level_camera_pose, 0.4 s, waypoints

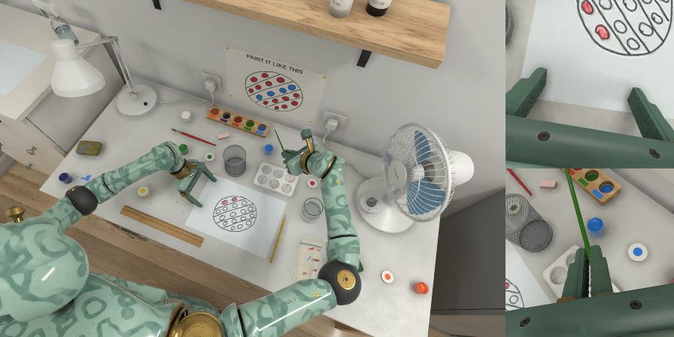R 121 815 473, -42 69 59, 81 -1 59, 5. L -156 933 386, 50 84 -22, -41 0 -91, 96. Base. Camera 1700, 1 89 46, 100 -1 0
R530704368458569559581499559005 L461733347550584478459500409096 B500500500

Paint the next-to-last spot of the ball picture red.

R506707347438576519528499596000 L461735347548585478459500409096
